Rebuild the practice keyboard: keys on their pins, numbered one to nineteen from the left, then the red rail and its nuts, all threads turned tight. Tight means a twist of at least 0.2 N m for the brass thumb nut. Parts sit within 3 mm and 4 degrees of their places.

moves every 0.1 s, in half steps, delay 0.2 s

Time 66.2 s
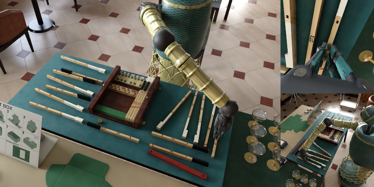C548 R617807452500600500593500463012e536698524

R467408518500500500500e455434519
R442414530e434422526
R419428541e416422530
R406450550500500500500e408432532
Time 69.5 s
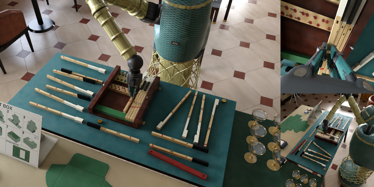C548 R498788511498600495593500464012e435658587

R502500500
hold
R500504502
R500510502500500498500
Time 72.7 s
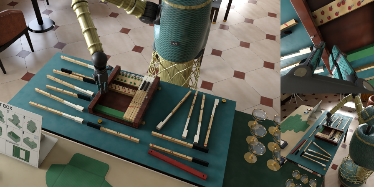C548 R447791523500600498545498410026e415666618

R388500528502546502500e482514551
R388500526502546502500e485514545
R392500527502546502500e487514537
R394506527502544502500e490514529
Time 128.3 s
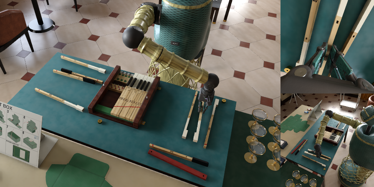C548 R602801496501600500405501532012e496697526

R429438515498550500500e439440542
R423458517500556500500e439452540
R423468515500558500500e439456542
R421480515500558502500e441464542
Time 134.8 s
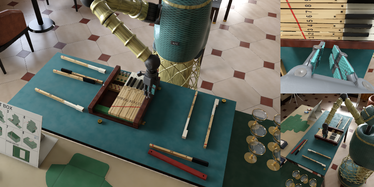C548 R524787512499600497554503584026e441667571

R608502481502414500500e561524432
R608504481502414500500e563530434
R606504481502416500500e565534436
R608506481502416498500e568536439
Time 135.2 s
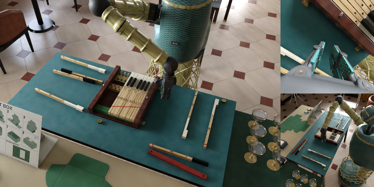C548 R548787508499600498492502600026e455671556

R606512481502416498500e570540441
R601520483502418500500e570546443
R589530486502430500500e566548448
R575540487500440498500e557548456
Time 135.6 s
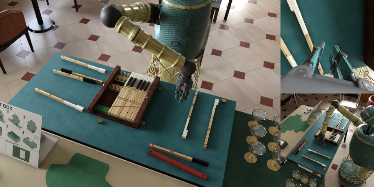C548 R574789504500600500428500569026e474682539

R547546491500460498500e538542469
R522544496500480498500e523534480
R508528499e509518491
R502510500e502506498
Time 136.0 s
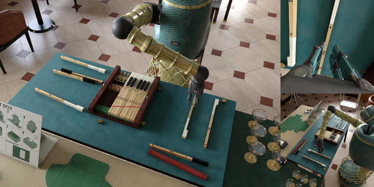C548 R588798502500600500407500537026e484691532

R500502500498500500500
hold
R498502502
R499516510500502500500
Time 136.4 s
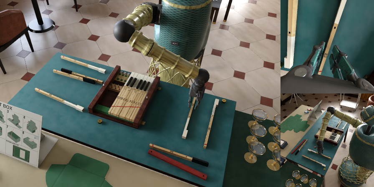C548 R589800502500600500407500536026e485691531

R501532518
R501538514e503518492
R502534506e501520492
R500522502e502514494
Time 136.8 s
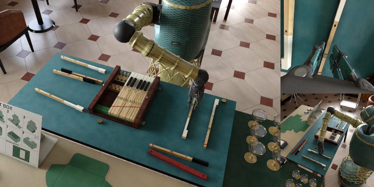C548 R589804504500600500407500536026e485692531

hold
hold
R500498500500500500474
hold
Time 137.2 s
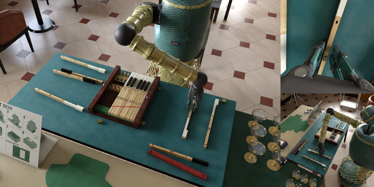C548 R589809505500600500407500536026e486695530

hold
hold
hold
hold
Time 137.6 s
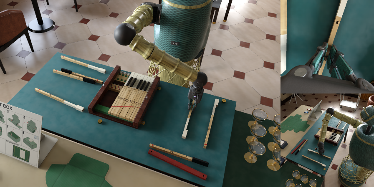C548 R589809505500600500407500536012e486695530

R500474502500502500500
R496446502500504500500
R478424504500516500500e470456526
R459416507500532500500e453448537
R441426508498546500500e445446544
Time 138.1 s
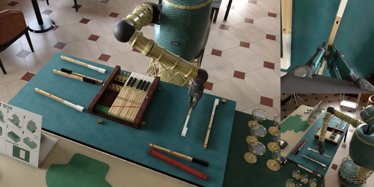C548 R587799505500600500409500542012e483689533

R431446511498554500500
R425464513500558500500
R421476511500558502500e445466546
R423484511498558502500e447472546
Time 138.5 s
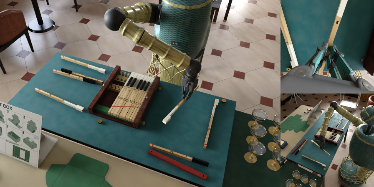C548 R573786507501600499432501573012e470677543

R423488513498560500500e451474547
R425490511498560500500e449472549
R423496511500558500500e453476547
R423498513500558500500e455480547
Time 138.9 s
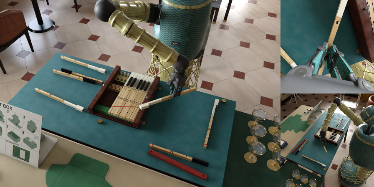C548 R556784509500600497470503595012e458672554

R425498511498558500500e457482549
R425498513498558502500e459482549
R425498513500558502500e459484549
R425498511498558500500e461486549
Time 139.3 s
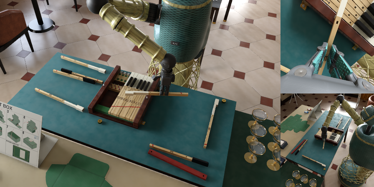C548 R539784512500600497515503599012e447668564

R425500511498558500500e460488551
R423498513498558500500e462488554
R423498513498558500500e464490554
R425498511498560500500e464492554
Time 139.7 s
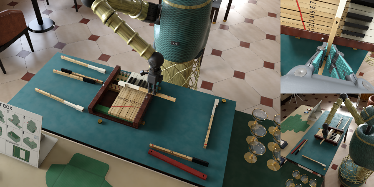C548 R522783514500600496556503583012e438665576

R425500511498558500500e466494552
R425500511500558500500e468494552
R425500511498558500500e470496552
R425500511498558500500e470498552
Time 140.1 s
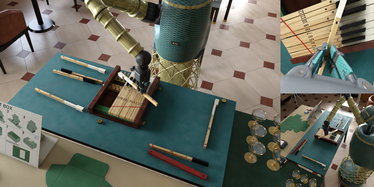C548 R507784516499600496583503555012e431664585

R425500513498558498500e470500554
R425504513498558498500e472502552
R425506513498558500500e474504550
R427508511500556500500e477506545
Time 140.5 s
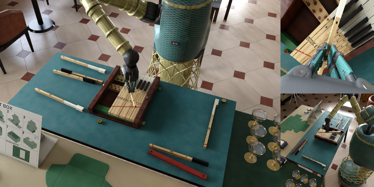C548 R491784519500600495599501514012e424664597

R431512511500554500500e479506539
R445522508500542500500
R464524506498528500500
R484516501498514500500
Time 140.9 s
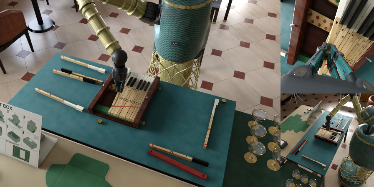C548 R475787521499600495596500472012e418666607

hold
hold
hold
R502502500
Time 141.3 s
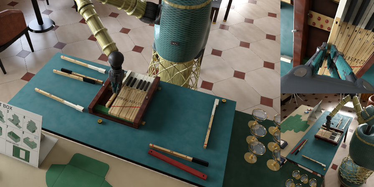C548 R472790521499600494593499463012e417667609

R504508500
R504512500
R502514500
R502514500
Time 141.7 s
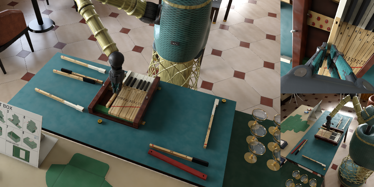C548 R472791521499600494593499464012e417667608

R502514500
R502508500500500500500
hold
R502500498
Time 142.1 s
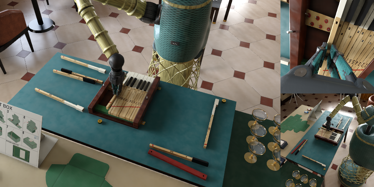C548 R472794521499600495593499464012e417668606

hold
R502502498
R502510500
R502518500498500500510e496512494
R502516500498500500507e496510496
Re498504500
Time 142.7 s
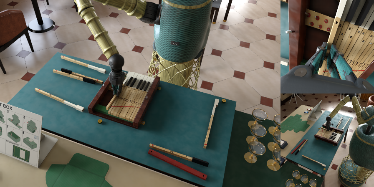C548 R472795521499600496593500464012e417668605

hold
R500496502500500500507
R498476502500498500500
R494458506500494500500
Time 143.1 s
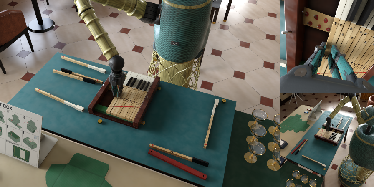C548 R472797521499600495593499464019e417670605

R472454524502476502500e478502559
R449464545502456502500e460524587
R426478561504438502500e448542611
R415490570504426502500e448558621
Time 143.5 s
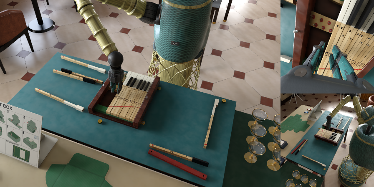C548 R470790524499600495596500471026e415669612

R413498574506422502500e451570625
R413500576506422502500e457580627
R415504574506426502500e466588620
R417506570506430502500e472600616
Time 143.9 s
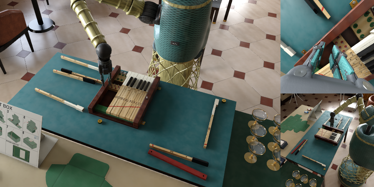C548 R452787538499600496597501523026e403681639

R428508561504438502500e481602601
R440510550504448502500e489598579
R447512544504454502500e493610568
R455518539504460502500e496628558
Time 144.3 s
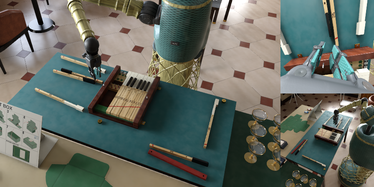C548 R434788552500600497573502568026e396703665

R462522533504466500500
R466526530504468500500e508618535
R472532524504474502500e510576527
R481540519502482502500e509532519
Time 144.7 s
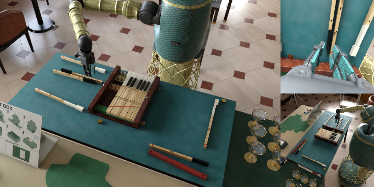C548 R424791561501600498548501587026e395733678

R491532509502490502500e503506510
Re500500502
R500500500
hold
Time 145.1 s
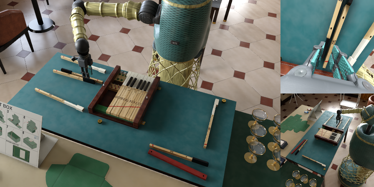C548 R419799565501600500535500594026e397744683

hold
hold
R499512492500502500500e494472494
R497526488500504500500e493456487
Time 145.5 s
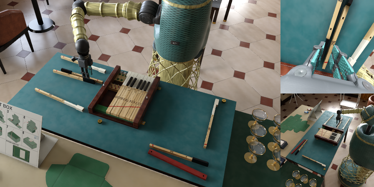C548 R419799565500600500535500594026e397744683

R499532488e493462485
R498526494
R502518500
R502504502
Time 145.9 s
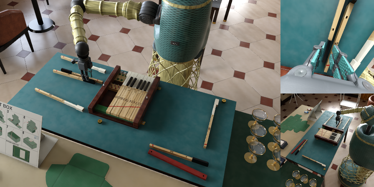C548 R418804563500600500537500593026e396737680

hold
R502498500500500500474
hold
hold
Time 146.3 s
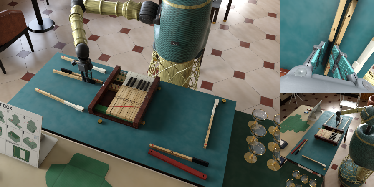C548 R418806563500600500537500593026e396737681

hold
hold
hold
hold
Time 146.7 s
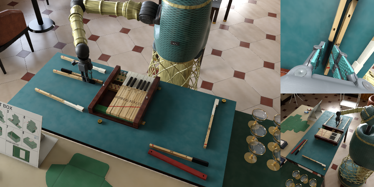C548 R418806563500600500537500593014e396737680

hold
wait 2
R497494492
R493490481
R493496479
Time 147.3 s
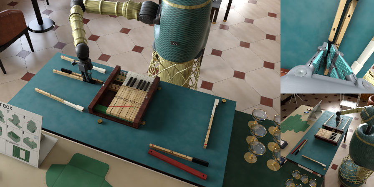C548 R418806563500600500537500593010e396737680

R493504481
hold
hold
hold
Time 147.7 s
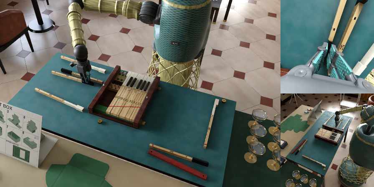C548 R416806559500600500537499593010e395728675

hold
R502500498500500502510
hold
R502498500500500500500
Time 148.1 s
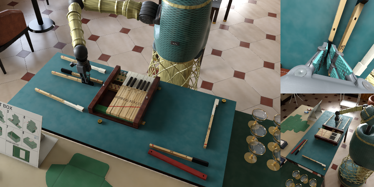C548 R416806559500600500537500593010e395729675

hold
R500486502500500500506
R498466506
R493458522
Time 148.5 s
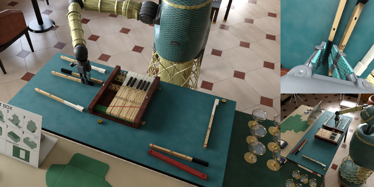C548 R416805559500600500537500593026e395729676

R483466543e516588555
R476480558e524590562
R476502555e524572556
R483516541502502500500e521556542
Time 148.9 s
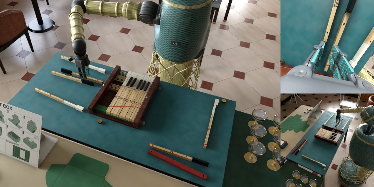C548 R413798565500600499537501593026e397741683

R493514522e511526521
R499504508
hold
hold
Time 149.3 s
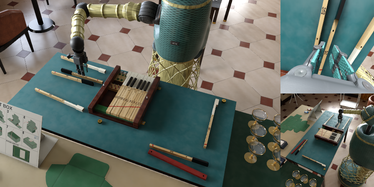C548 R410800573500600499538500593026e401753692

R510518497
R517538493
R514542495
R508536499
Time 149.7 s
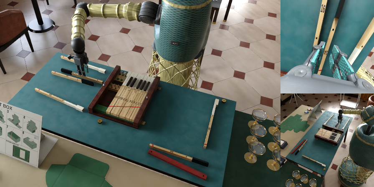C548 R411803572500600500538500593026e401752692

R504520500
R502506498
hold
R500498500500500500474
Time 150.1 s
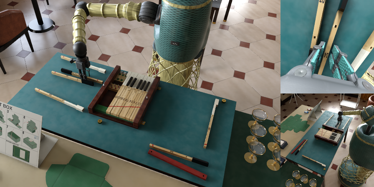C548 R412809572500600500538500593026e400751691

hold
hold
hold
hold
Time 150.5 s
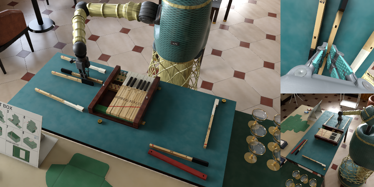C548 R412809572500600500538500593012e400751691

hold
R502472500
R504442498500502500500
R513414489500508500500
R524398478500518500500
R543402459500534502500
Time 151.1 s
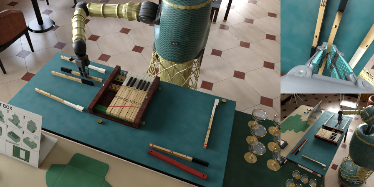C548 R413801572500600500539500592013e400749690

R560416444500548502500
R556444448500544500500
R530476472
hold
